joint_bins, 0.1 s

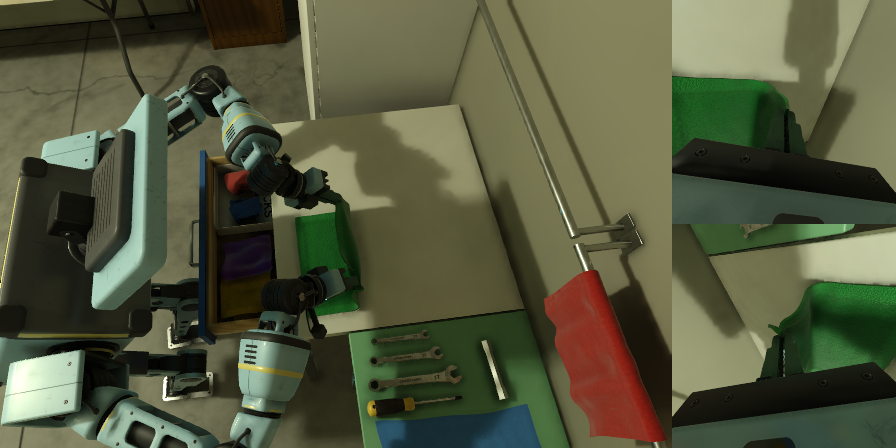R joints 130 37 -84 108 59 -68 -20, 637 -94 232, 68 26 -69, -71 -1 -70, 4. L joints 134 34 -88 108 55 -82 -14, 637 127 232, 71 0 -71, 71 0 71, 3. Torso joints 254. Base. Camera 559 -425 1212, 6 44 -90, 99 -16 -1

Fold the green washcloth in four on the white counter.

127 129 128 134 126 126 132 13 127 130 128 134 127 126 132 1 128 128 128 128
